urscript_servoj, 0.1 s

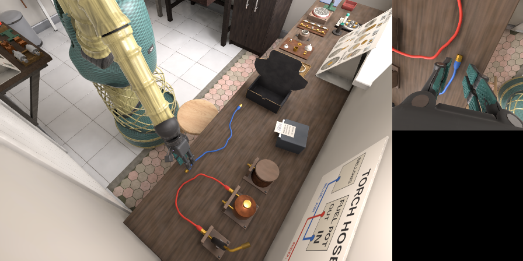R joints 153 15 -25 120 15 -13 62, 628 -517 52, 30 -8 -95, -92 25 -31, 36. Torso joints 428. Base. Camera 805 -814 889, -20 47 -86, 93 37 -2
servoj([2.6740, 0.2622, -0.4439, 2.0869, 0.2672, -0.2282, 1.0741])
rq_move(173)
set_torso([0.428])
set_base([0.000, 0.000, 0.0000])

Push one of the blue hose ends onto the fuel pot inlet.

servoj([2.6665, 0.2667, -0.4416, 2.0830, 0.2672, -0.2240, 1.0727])
